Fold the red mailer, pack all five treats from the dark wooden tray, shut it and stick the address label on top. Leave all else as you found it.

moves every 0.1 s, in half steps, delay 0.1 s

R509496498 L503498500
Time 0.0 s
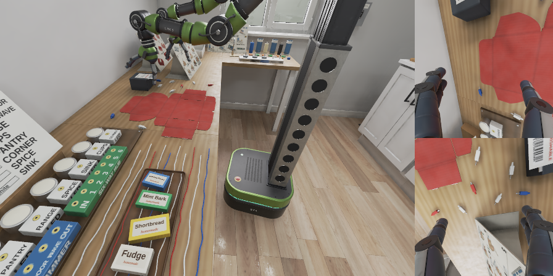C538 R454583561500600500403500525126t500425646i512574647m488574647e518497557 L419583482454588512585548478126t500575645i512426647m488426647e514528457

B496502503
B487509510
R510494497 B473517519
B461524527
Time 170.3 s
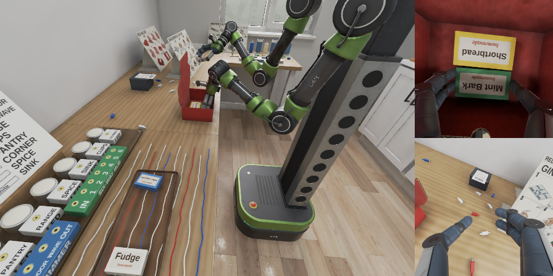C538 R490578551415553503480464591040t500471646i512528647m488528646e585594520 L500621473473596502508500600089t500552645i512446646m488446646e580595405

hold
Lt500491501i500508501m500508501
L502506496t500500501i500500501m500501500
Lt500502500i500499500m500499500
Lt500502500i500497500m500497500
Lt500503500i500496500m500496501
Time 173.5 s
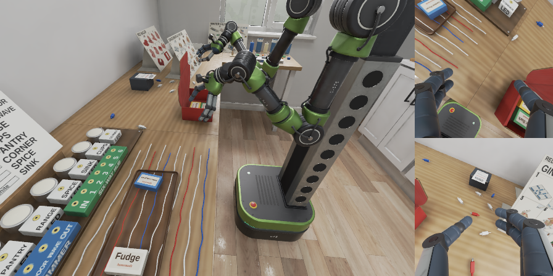C538 R490578551415553503480464591040t500471646i512528647m488528646e585594520 L491589404449586491452480585108t500563645i512438647m488438647e595598392

L429534321508458494500
L425538322511462491500
L423540323513464490500
L424538320515468490500
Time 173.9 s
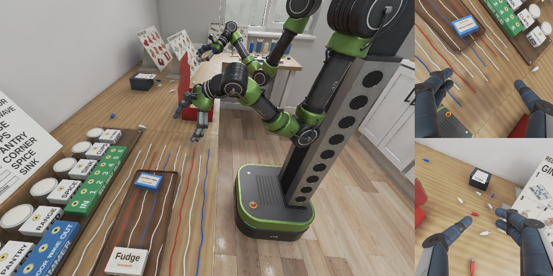C538 R490578551415553503480464591040t500471646i512528647m488528646e585594520 L482594380454588486436479574108t500563645i512438647m488438647e589597390

L427534318515470490500
L433528316517472492500
L438522312518472494500
L445516311518472494500
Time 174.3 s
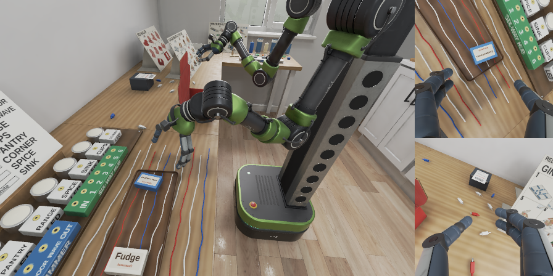C538 R490578551415553503480464591040t500471646i512528647m488528646e585594520 L471599353461591487424477561108t500563645i512438647m488438647e575594381

L452508308518472496500
L459500307518472496500
L468492306517472499500
L477484307514470499500
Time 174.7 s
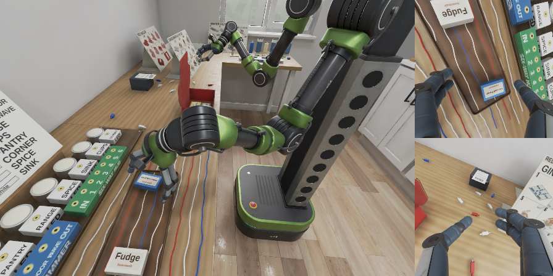C538 R490578550415553503480464591040t500471646i512528647m488528646e585594520 L462601321466594491415473545108t500563645i512438647m488438647e560585363

L484478306513470500500
L489476307508470497500
L495476307500470490500
L495482320484472477500
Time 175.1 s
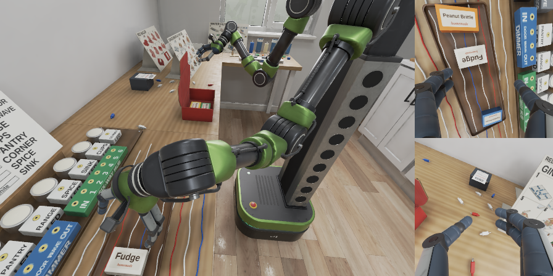C538 R490578550415553503480464591040t500471646i512528647m488528646e586594520 L459599292468595493409472529108t500563645i512438647m488438647e552572346

L492494345465478459500
L491500389460488453500
L493500437469494464500
hold
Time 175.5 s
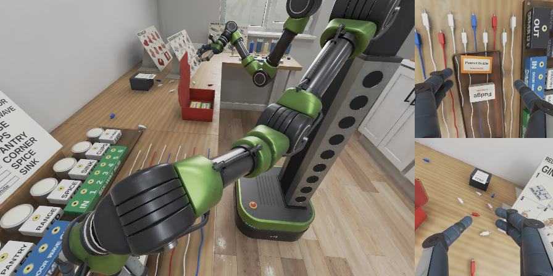C538 R490578550415553503480464591040t500471646i512528647m488528646e586594520 L459599270485597480403489521108t500563645i512438647m488438647e545560338

hold
hold
L503498500497500500500
L501498502
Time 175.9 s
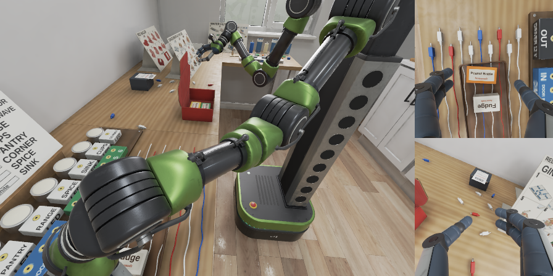C538 R490578550415553503480464591040t500471646i512528647m488528646e586594520 L459598266494596472402500521108t500563645i512438647m488438647e542555337

L501518502t500497501i500501500m500502500
L502550499500498500500t500491502i500506501m500506501
L503584498t500496501i500502501m500502501
L503606498500496500500t500491501i500507501m500506501
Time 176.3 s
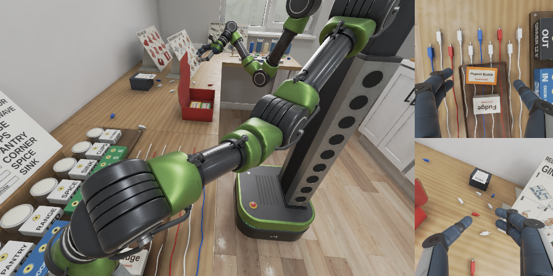C538 R490578550415553503480464591040t500471646i512528647m488528646e586594520 L459601266494596472402500521104t500561646i512439647m488439647e542556338

L504602499t500503499i500499499m500499499
L504582502t500504499
L502554503m500497499
hold
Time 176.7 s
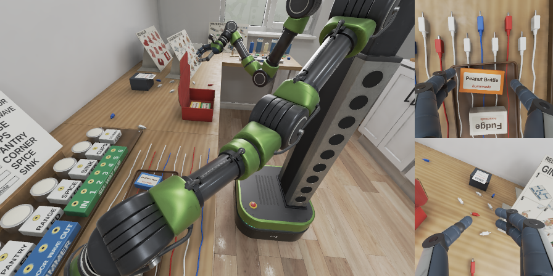C538 R490578550415553503480464591040t500471646i512528647m488528646e586594520 L459616265495596472402500519099t500558646i512442647m488442647e542555337

hold
hold
hold
hold
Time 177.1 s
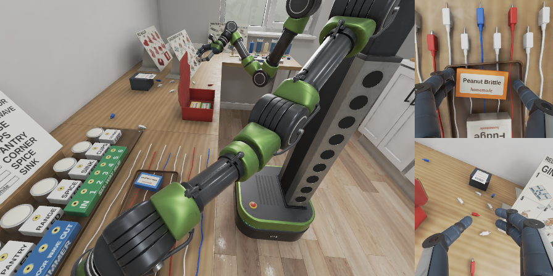C538 R490578550415553503480464591040t500471646i512528647m488528646e586594520 L459620265494596472402500519103t500561646i512440646m488440647e541555337

hold
hold
L504496505
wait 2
L502496503
hold
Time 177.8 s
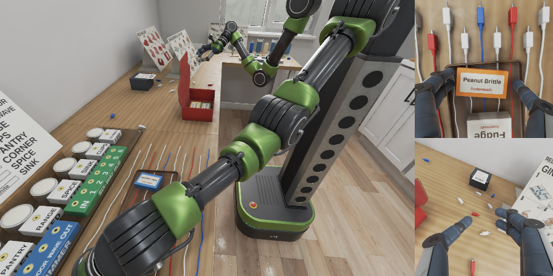C538 R490578550415553503480464591040t500471646i512528647m488528646e586594520 L459620266494596472402500519103t500561646i512440646m488440647e542556338

hold
Lt500496500i500505500m500504500
Lt500495500m500505500
Li500506500m500505500
Lt500495500i500506500m500505500
Lt500495500i500506500m500505500
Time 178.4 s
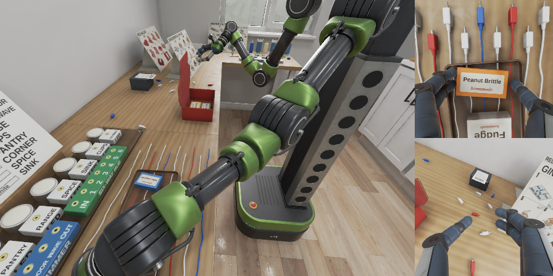C538 R490578550415553503480464591040t500471646i512528647m488528646e586594520 L459620266494596472402500519094t500556646i512445646m488445646e542556338

Lt500495500i500506500m500505500
Lt500495500i500506500m500505500
Lt500501500i500501500m500505500
Lt500494500i500505500
Lt500487500i500510500m500509500
Lt500480499i500514500m500513500
L501498502i500514500
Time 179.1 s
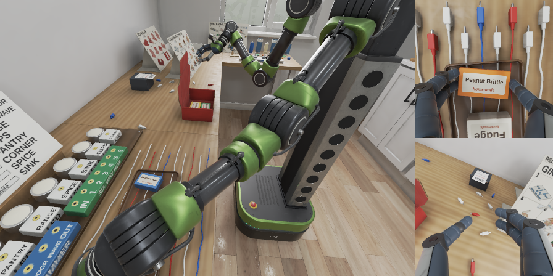C538 R490578550415553503480464591040t500471646i512528647m488528646e586594520 L459620266494596472402500519085t500551645i512450646m488450646e542556338

L501500502t500480499i500516500m500515500
L501502502t500481499i500517500
L502504503m500516500
hold
hold
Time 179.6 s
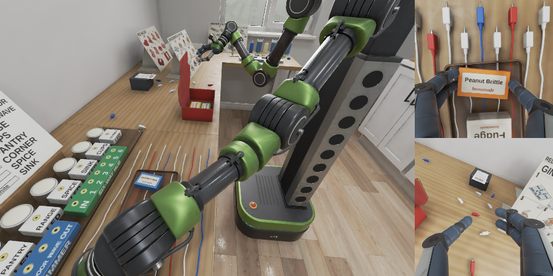C538 R490578550415553503480464591040t500471646i512528647m488528646e586594520 L459620266495596471402500519084t500551645i512450646m488450646e541555338

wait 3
L504502502
L504492502
L504474502
L503438500
L502398503500502500500
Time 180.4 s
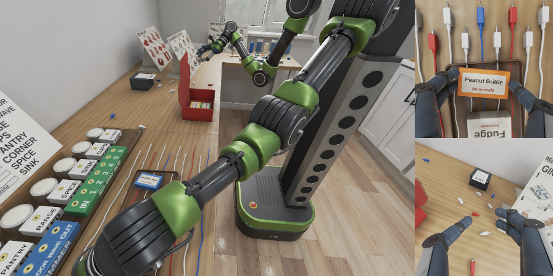C538 R490578550415553503480464591040t500471646i512528647m488528646e585594520 L459619266495596472402500519084t500551645i512450646m488450646e542556338

L507364525505512496500
L514346553509524493500
L528358590514534486500
L543386619513538482500
